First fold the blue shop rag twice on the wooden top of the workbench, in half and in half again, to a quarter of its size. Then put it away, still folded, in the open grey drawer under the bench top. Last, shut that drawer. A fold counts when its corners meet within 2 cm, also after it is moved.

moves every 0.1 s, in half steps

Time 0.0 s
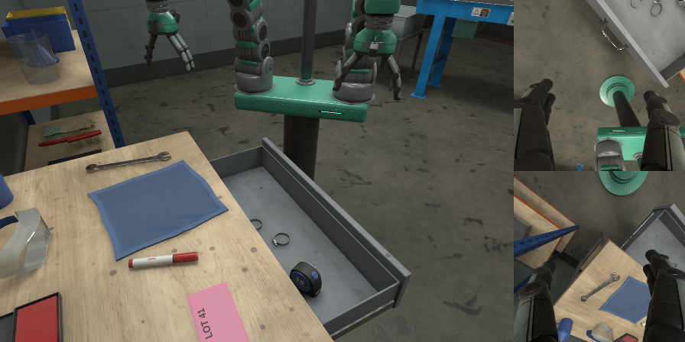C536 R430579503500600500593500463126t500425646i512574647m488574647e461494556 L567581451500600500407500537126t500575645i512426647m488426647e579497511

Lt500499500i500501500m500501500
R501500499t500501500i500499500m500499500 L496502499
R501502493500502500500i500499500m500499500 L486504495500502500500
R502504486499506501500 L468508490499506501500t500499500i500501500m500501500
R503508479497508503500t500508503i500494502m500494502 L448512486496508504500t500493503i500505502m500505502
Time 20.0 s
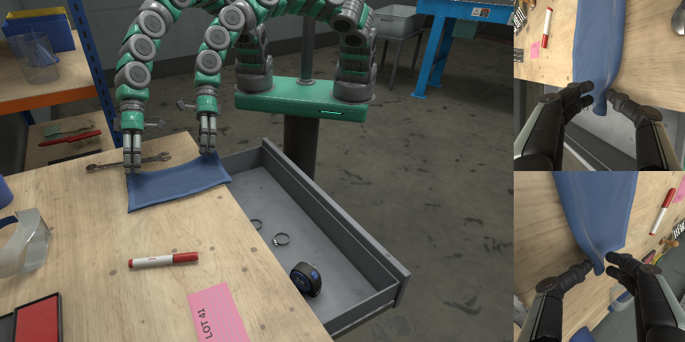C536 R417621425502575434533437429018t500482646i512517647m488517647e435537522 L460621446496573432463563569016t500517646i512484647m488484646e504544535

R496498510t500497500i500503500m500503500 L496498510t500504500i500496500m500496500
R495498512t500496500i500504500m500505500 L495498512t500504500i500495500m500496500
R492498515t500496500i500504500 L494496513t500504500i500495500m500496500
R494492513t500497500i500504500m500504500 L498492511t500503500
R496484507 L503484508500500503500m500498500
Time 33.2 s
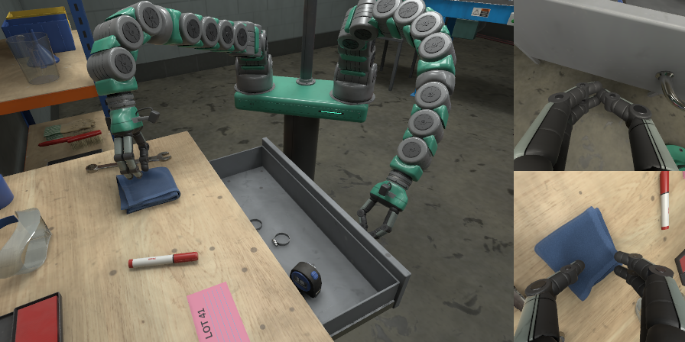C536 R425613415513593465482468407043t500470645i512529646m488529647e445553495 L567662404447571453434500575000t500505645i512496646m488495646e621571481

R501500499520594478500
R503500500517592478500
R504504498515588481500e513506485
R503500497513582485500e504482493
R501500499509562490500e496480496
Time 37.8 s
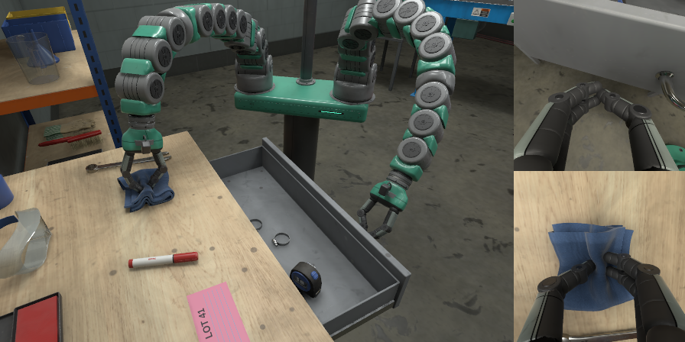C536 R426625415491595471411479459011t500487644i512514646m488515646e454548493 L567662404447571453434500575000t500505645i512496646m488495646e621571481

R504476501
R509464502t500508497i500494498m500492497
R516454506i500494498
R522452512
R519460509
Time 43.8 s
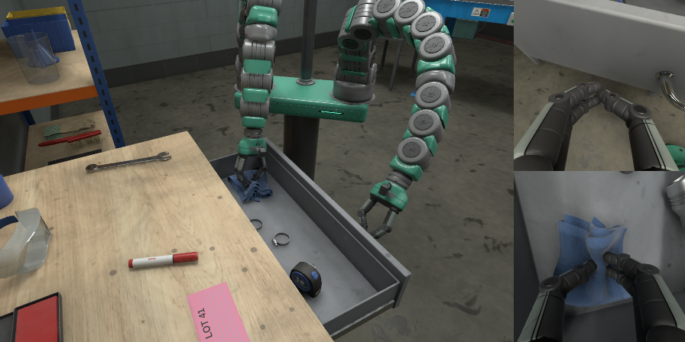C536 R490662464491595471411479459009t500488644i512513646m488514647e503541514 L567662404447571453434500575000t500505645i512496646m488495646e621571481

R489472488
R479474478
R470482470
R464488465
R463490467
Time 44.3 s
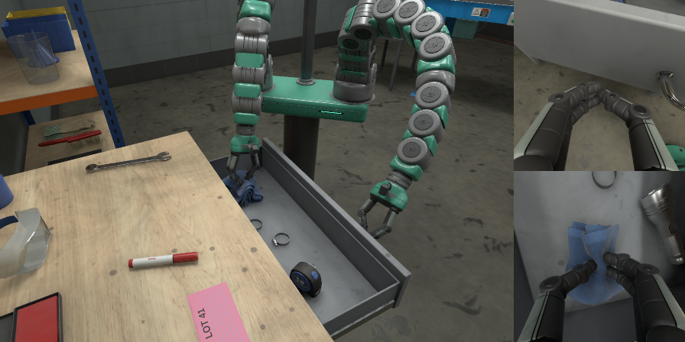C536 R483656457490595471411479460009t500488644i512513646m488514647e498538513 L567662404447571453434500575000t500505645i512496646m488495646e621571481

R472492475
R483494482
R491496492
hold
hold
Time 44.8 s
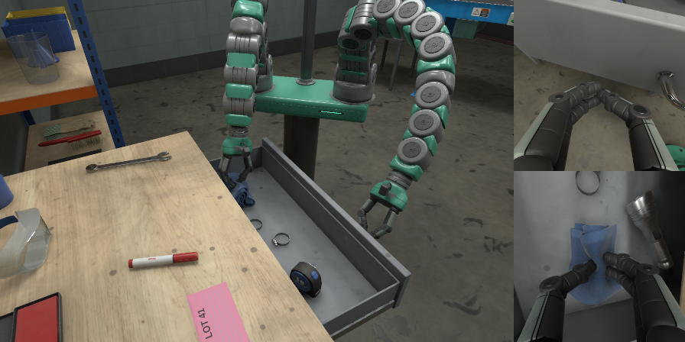C536 R479655453490595471411479460009t500488644i512513646m488514647e494538511 L567662404447571453434500575000t500505645i512496646m488495646e621571481

hold
hold
hold
hold
R504504504501500496500
R509506508505500488500
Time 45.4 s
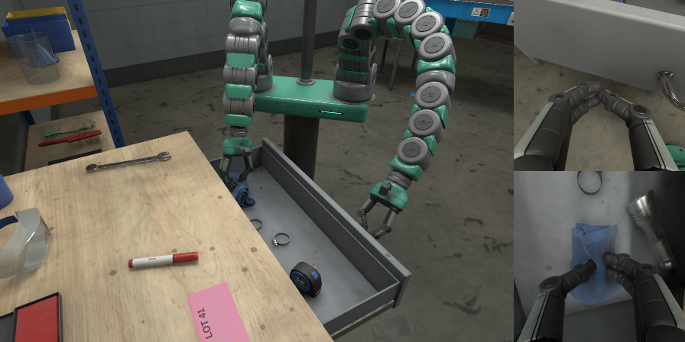C536 R480656454493596472410481460009t500488644i512513646m488514647e493538511 L567662404447571453434500575000t500505645i512496646m488495646e621571481

R515508513512500478500
R521510519515500468500i500493498
R525512523514500472500
R525514523508500483500t500509496
R525516526503498494500i500494498m500492497
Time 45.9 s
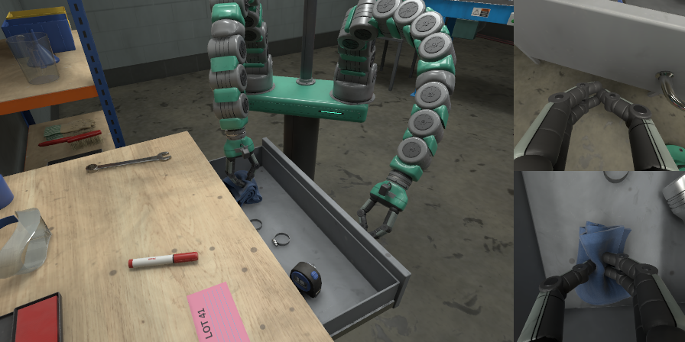C536 R486658459512597481409503459009t500487645i512512646m488513646e479540510 L567662404447571453434500575000t500505645i512496646m488495646e621571481

R524518527497500506500
R521520524491500522500
R517522520486500531500
R511516512487500526500
R505514510491500519500
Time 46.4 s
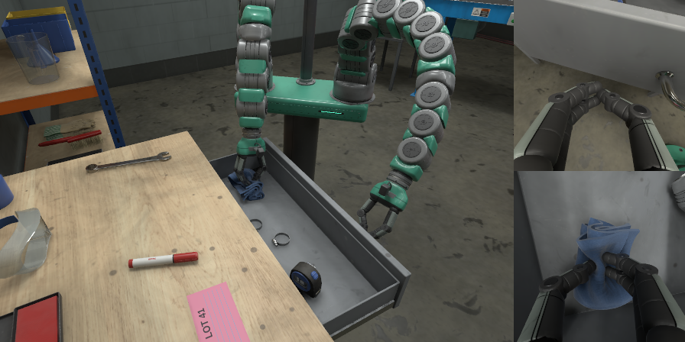C536 R490663464493596472410482459008t500488644i512512646m488513646e499540514 L567662404447571453434500575000t500505645i512496646m488495646e621571481

R503512503
R500510500499500504500
hold
hold
hold
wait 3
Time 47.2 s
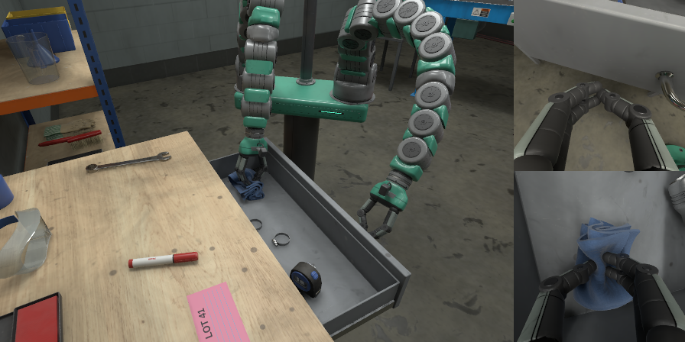C536 R490663464490595470411478460008t500488644i512512646m488514646e505541515 L567662404447571453434500575000t500505645i512496646m488495646e621571481

R497504500503502497500
R493502499503502494500
R486498495504500493500
R478496491504500493500
R472500489
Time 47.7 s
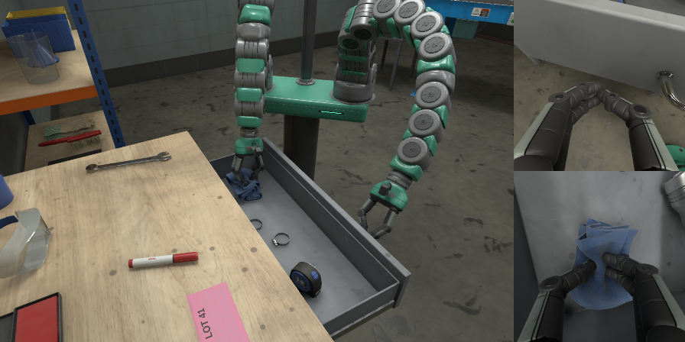C536 R488662464494596473410483460008t500488644i512512646m488513646e498540514 L567662404447571453434500575000t500505645i512496646m488495646e621571481

R469504486501500499500
R474508487499500501500
R481512488499500504500
R485514492497500506500
R488512495m500492498
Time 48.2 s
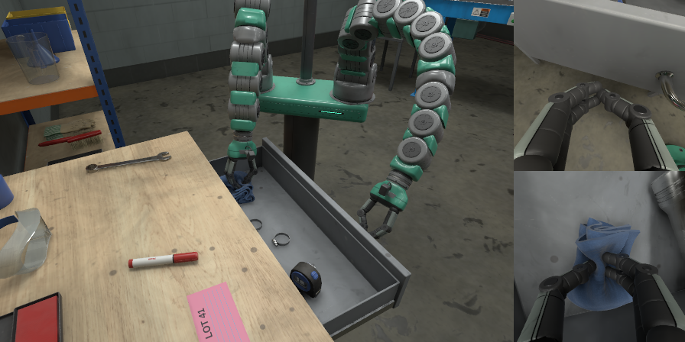C536 R482663461492596472411480459008t500488644i512512646m488513646e495542512 L567662404447571453434500575000t500505645i512496646m488495646e621571481

hold
hold
hold
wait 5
R499500501
R500490500
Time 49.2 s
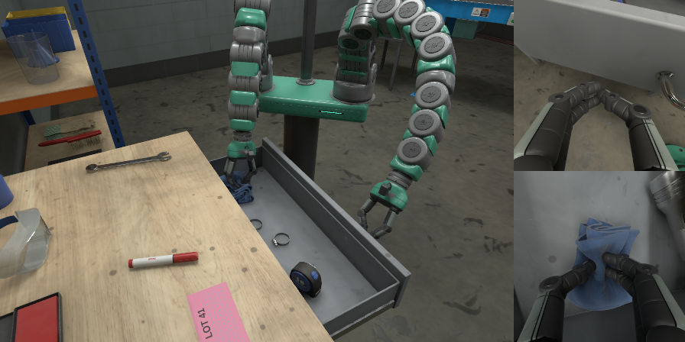C536 R482663461491595471411480460008t500488644i512512646m488513646e495542512 L567662404447571453434500575000t500505645i512496646m488495646e621571481

R501472499
R508456497
R522452493
R536460487
R550468480
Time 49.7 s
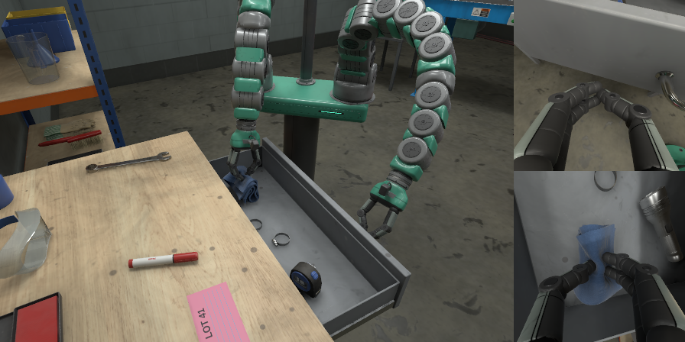C536 R486652459491595471411480460008t500488644i512512646m488513646e500535516 L567662404447571453434500575000t500505645i512496646m488495646e621571481

R557476476
R556490470501500499500
R549504466503500494500
R532514467503500494500
R515516468
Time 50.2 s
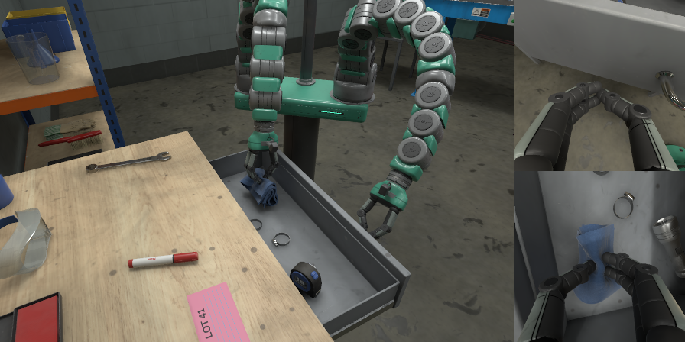C536 R499651452493596473410482460008t500487644i512512646m488513646e509537512 L567662404447571453434500575000t500505645i512496646m488495646e621571481

R496518475499500501500
R482518481497500503500
R479514487497500503500
R485510492497500503500
hold
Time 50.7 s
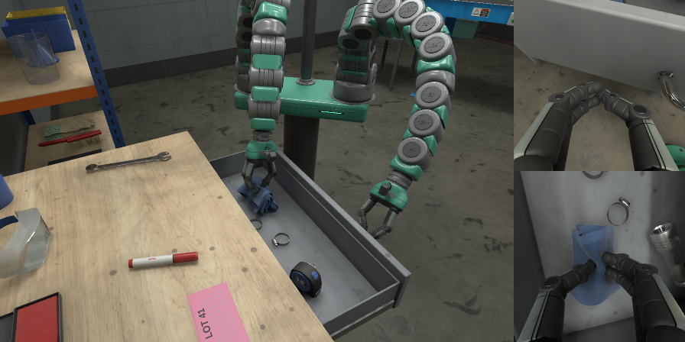C536 R497655446492596472411480460008t500487644i512512646m488513646e508542508 L567662404447571453434500575000t500505645i512496646m488495646e621571481

hold
hold
hold
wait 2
R503502505503500494500
R508504512505498488500
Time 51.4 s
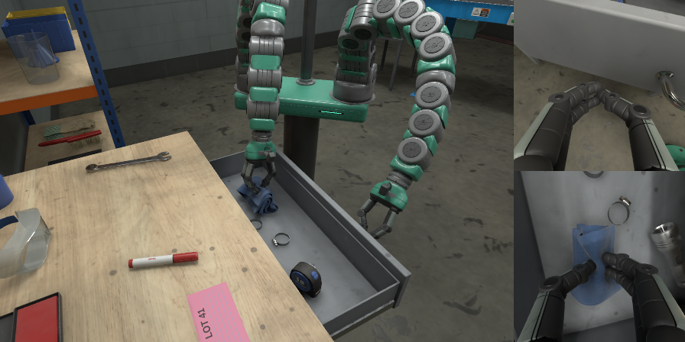C536 R497655446493596472410481460008t500487644i512512646m488513646e507541508 L567662404447571453434500575000t500505645i512496646m488495646e621571481

R511508518506498487500
R514512523506500487500
R511512523505500488500
R503510521505500491500
R492506515
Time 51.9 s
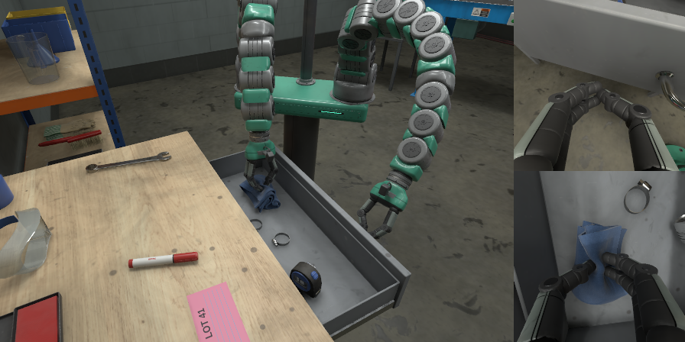C536 R499658453503597477409493459008t500487645i512512646m488513646e500541508 L567662404447571453434500575000t500505645i512496646m488495646e621571481

R481502510500500500500
R472500504499500504500
R468500503497500506500
R465502503496500507500
R466502505496500507500
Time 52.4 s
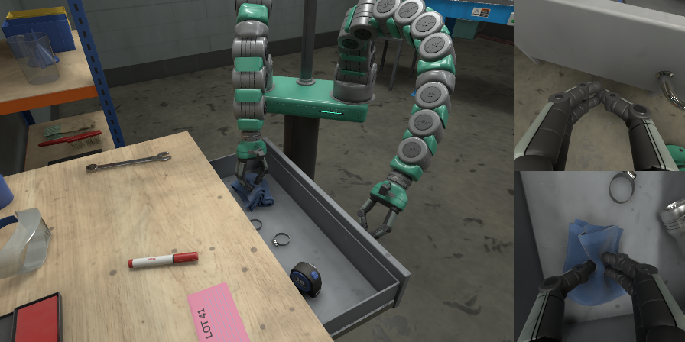C536 R492658454500597475410489459008t500487645i512512646m488513646e496540509 L567662404447571453434500575000t500505645i512496646m488495646e621571481

R472502504497500506500
R478502504499500504500
R487502502499500504500
hold
hold
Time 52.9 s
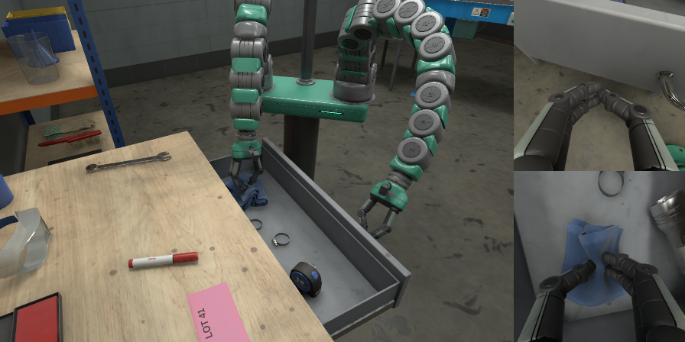C536 R487659454496596474410485459008t500487645i512512646m488513646e496540510 L567662404447571453434500575000t500505645i512496646m488495646e621571481

R496502504
R493506510499500501500
R492508517497500503500
R491510522497500506500
R490512520497500506500
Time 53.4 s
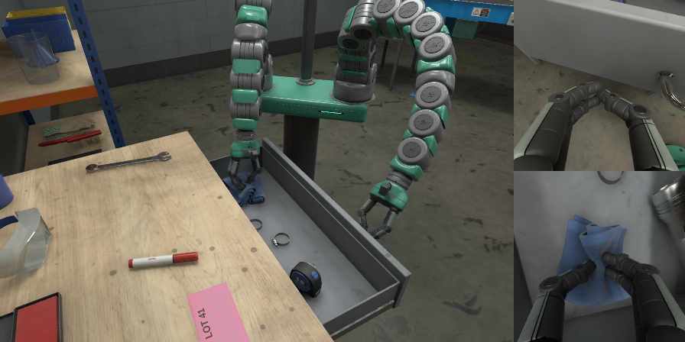C536 R485661458494596472410483459008t500487644i512512646m488513646e496541511 L567662404447571453434500575000t500505645i512496646m488495646e621571481

R491512516497500506500
R495510512497500506500
R496508510
hold
hold
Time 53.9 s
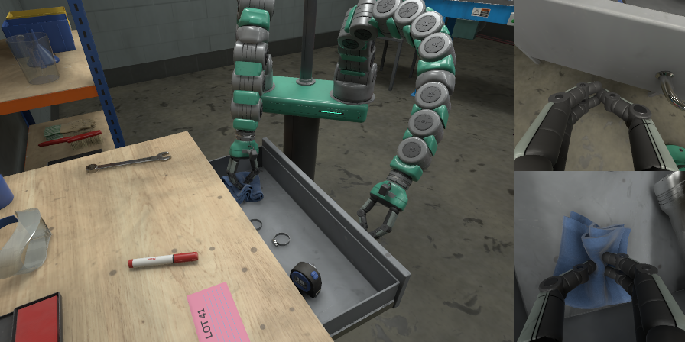C536 R484663461491595471411479459008t500488644i512512646m488513646e498542512 L567662404447571453434500575000t500505645i512496646m488495646e621571481

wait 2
R500502500t500506498i500496498m500494498
Rt500500499i500501500m500499499
R500502500501500499500t500496501i500504500m500503500
R500500500503500494500t500492501i500507500m500506500
R499500499504500493500t500494501i500504500m500504500
R499502499503500494500t500490501i500507501m500508500
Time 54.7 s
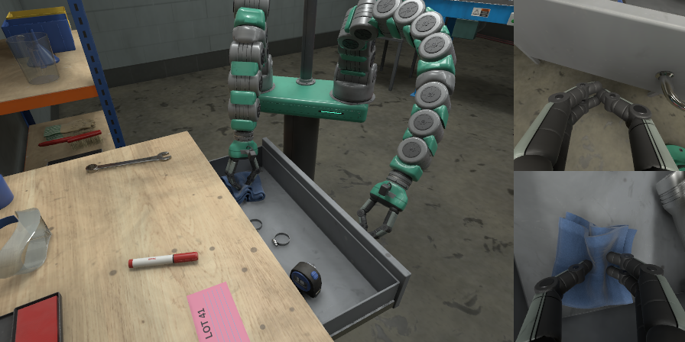C536 R484663461494596473410483459020t500481645i512518646m488518647e495542512 L567662404447571453434500575000t500505645i512496646m488495646e621571481

R499502501503500494500t500493501i500503501m500504500
R499500501503500494500t500490500i500506500m500506500
R499500499501500496500t500493500i500503500
R499502499501500496500t500490500i500506500m500508500
R500502500i500504500m500505500
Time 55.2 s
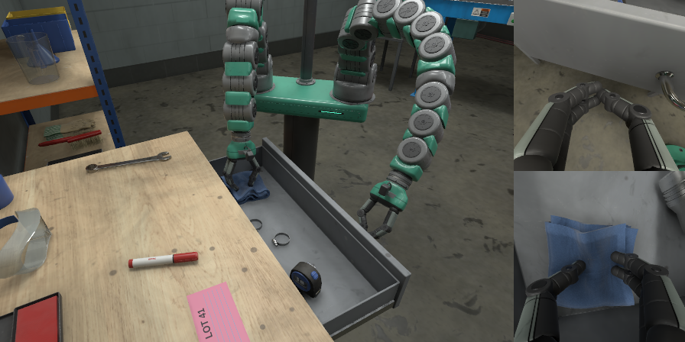C536 R483663461499597474410488459039t500470645i512525647m488526646e489542511 L567662404447571453434500575000t500505645i512496646m488495646e621571481

R500500500503500497500t500490500i500506500m500508500
R501500499503500497500m500507500
R500500500501500496500t500491500i500506500m500510500
R500500500503500494500t500492500i500505500m500509500
R500498500503500494500t500492500i500506500m500508500
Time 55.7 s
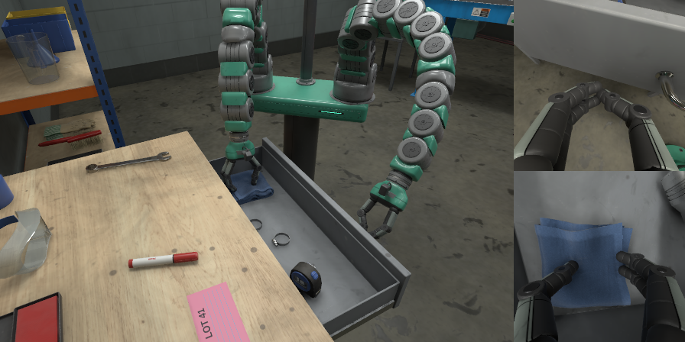C536 R483663461502597476409492459056t500461645i512532647m488536646e486541511 L567662404447571453434500575000t500505645i512496646m488495646e621571481

R500498500503500494500t500495500m500501500
Rt500498500i500498500
R499498499t500507500i500494499m500495500
R499492499t500512499i500490498m500492499
R501480499t500513499i500491498m500492499
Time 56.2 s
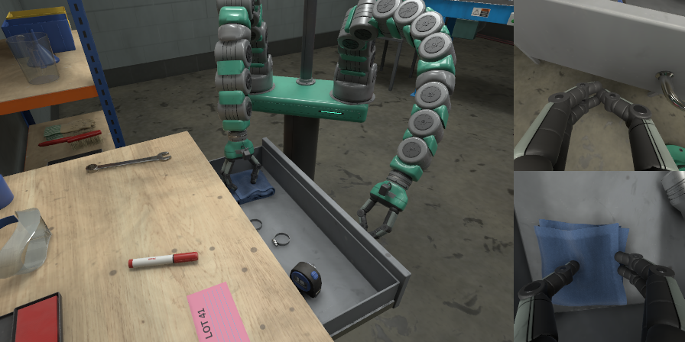C536 R483662461504597477409495459053t500462645i512529646m488534646e484541511 L567662404447571453434500575000t500505645i512496646m488495646e621571481

R507458498t500509499i500493499m500493499e500470518
R511434499i500496500m500496500e506454527
R518416498t500500501i500501501m500500501e520442534
R521412497t500497501i500506501m500502501e526442534
R518430498t500491501i500514501m500509501e520456526
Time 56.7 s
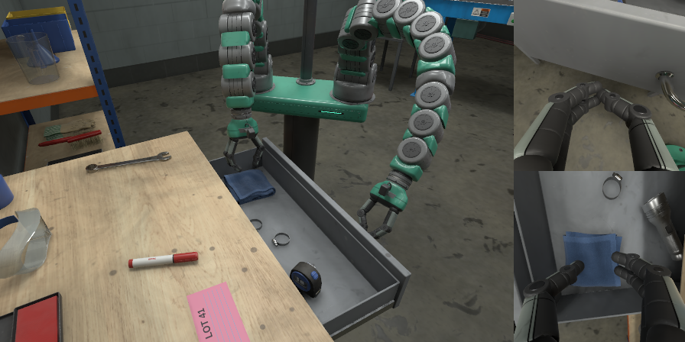C536 R488642460504597477409494459043t500469645i512527646m488530646e487528518 L567662404447571453434500575000t500505645i512496646m488495646e621571481

R513456501e512472516
R507480498e506488505
Re501498501
hold
hold
R499490504503500500500t500498500i500502500m500501500 L493500496
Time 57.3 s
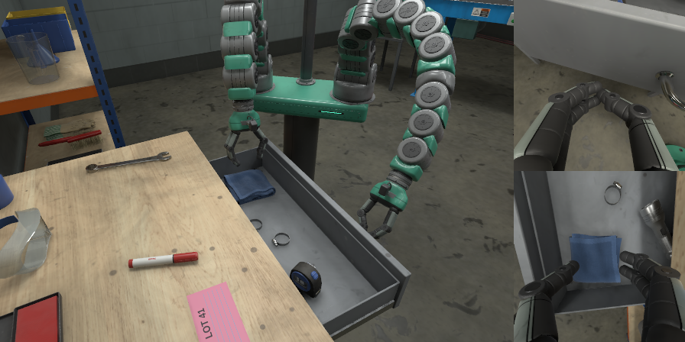C536 R489638460504597477409494459058t500462645i512537646m488537647e489525520 L567662404447571453434500575000t500505645i512496646m488495646e621571481

R496476507506500500500t500497500i500503500m500503500 L484500491
R494454513509500502500t500496500i500504500m500504500 L472500486e474494482
R491434516513500504500t500498500i500502500m500503500 L462500482499500501500e465494476
R490424520519500503500t500496500i500505500m500505500 L459500480497500503500e465504482
R488422522519500503500t500498500i500503500m500503500 L456502480495500506500e463514488
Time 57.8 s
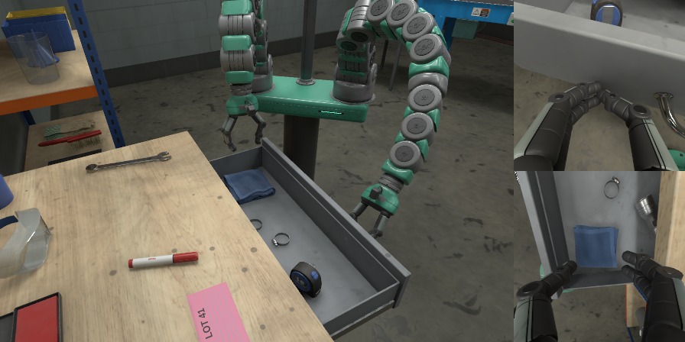C536 R487626464503599485409496458065t500458645i512540646m488541647e491517524 L560662400446570453434500575000t500505645i512496646m488495646e614570477

R488420519519500503500t500494500i500506500m500506500 L446500473492500509500e456524490
R490426520517500505500t500497500i500502500m500502500 L433500467491500510500i500502500e444528487
R491446516513500504500t500496500i500504500m500504500 L423500463488500513500e433532485
R493468510510500501500 L416500462487500515500e427536486
R497486503t500498500 L414500461485500514500e421538483
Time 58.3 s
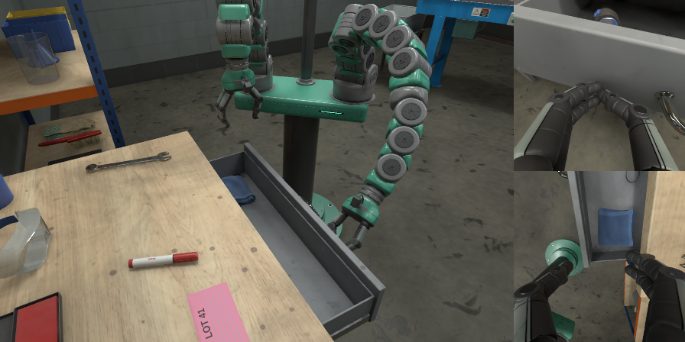C536 R485608469500600499409499458077t500453645i512546646m488546647e491510526 L542662391439559447434499575000t500505645i512496646m488495646e599578473

R500494500 L414502461485500514500e420538482
L414500461487500515500e420538479
L413500459487500515500e421538477
L413498459485500514500e422540476
L414500461487500515500e424544477
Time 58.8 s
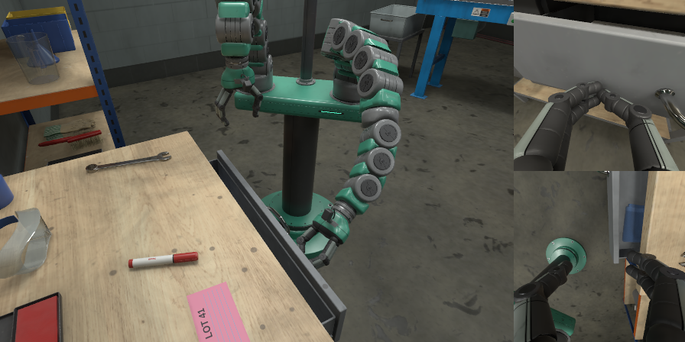C536 R485607469500600500409500458079t500452645i512547646m488547647e491510526 L523662381433546441434500575000t500505645i512496646m488495646e579588466

L416500462487500515500e420550485
L420502463488498513500e417558493
L424500464489498512500e420554496
L430500470492500509500e432546495
L442498475
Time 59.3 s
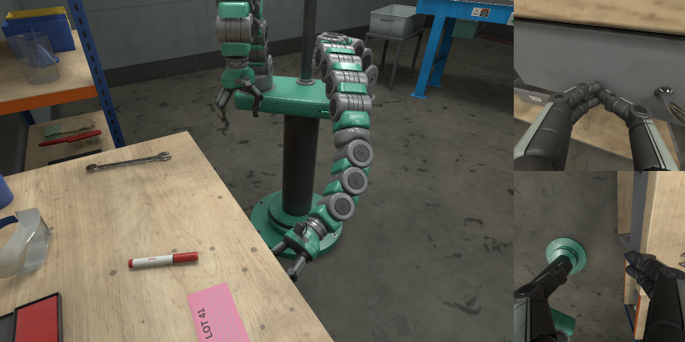C536 R485607469500600500409500458079t500452645i512547646m488547647e491510526 L501662370428530437434499575000t500505645i512496646m488495646e560601463

L455498481
L464498484
L472500486497500500500
L480500490
R500500500 L491500495
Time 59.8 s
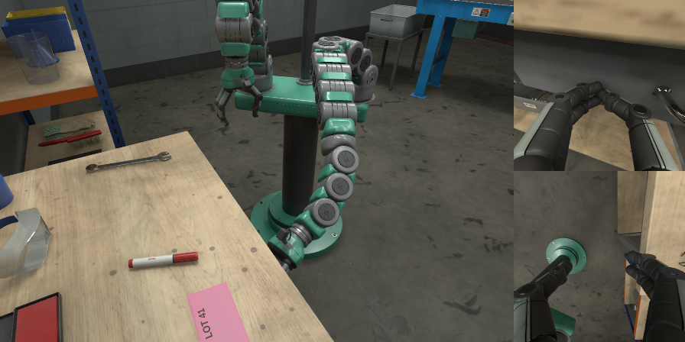C536 R485607469500600500409500458079t500452645i512547646m488547647e491510526 L493662366428529437434500575000t500505645i512497645m488495646e552606462

L491498498
Lt500494497i500503499m500505498
L494498497t500491496i500506498m500507497
R500500500 Lm500507497
Lt500494497i500504499m500505498
L499498501501500499500t500493496i500505498m500506497
L507496507t500492496
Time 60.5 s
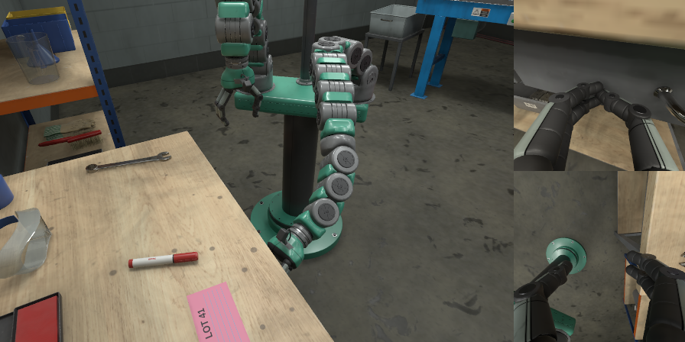C536 R485607469500600500409500458079t500452645i512547646m488547647e491510526 L493662366428529436434500575000t500504644i512497645m488497646e552605462

L525494511503500497500t500496498i500503499m500503499
R500500500 L541492518505500494500t500501500i500498500m500499500
L547490523505500494500t500511501i500490501m500490501
L548490524505502494500t500505501i500495501m500496501
L548492524507502493500t500509501i500492501m500492501
